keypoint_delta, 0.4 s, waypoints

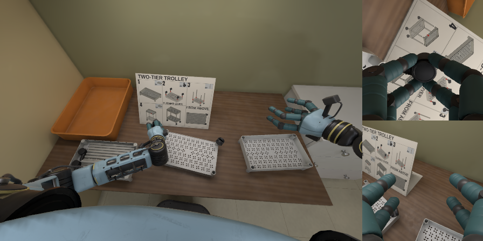R 343 385 304, -41 41 81, 89 0 45, 69, tips 19 -43 131, 19 43 131, -19 43 131, -19 -43 131. L -123 605 375, -19 50 84, -45 -81 38, 11, tips 20 14 129, 19 -14 130, -19 -7 129, -19 7 128. Base. Head 8 56. Camera 749, 0 83 56, 100 0 0

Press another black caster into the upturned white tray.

R500500500496500498504500502t500500500i500500500m500500500r500500500 L525535506530486511514470521t498473484i502542465m503530478r503471481 B500500500
